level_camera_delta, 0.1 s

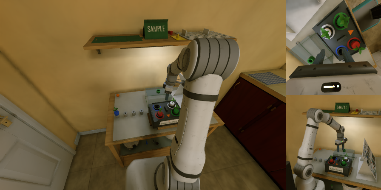R 189 517 552, 0 100 1, -35 1 -94, 56. Base. Camera 750, 0 68 74, 100 0 0

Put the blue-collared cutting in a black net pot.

R442501495500493500500 B500500500
